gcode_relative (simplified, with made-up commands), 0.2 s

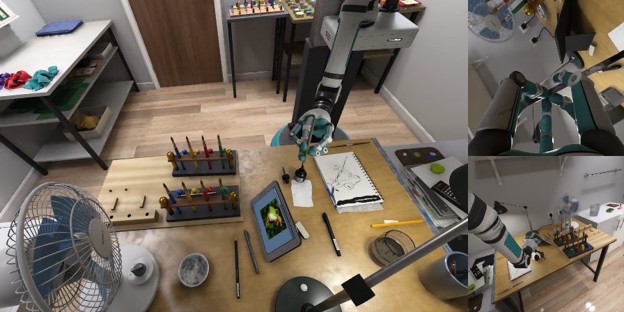R 693 -309 188, 88 -43 -18, 44 90 0, 6, tips 0 -7 131, 28 -5 149, 6 12 134, -7 12 134, -29 -5 149. Base. Camera 1112 -471 668, -65 -7 -76, -2 100 -7

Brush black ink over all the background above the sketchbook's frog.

G91 G1 X-1.8 Y1.2 Z-6.7 A0.0 B0.0 C0.0 S0.0
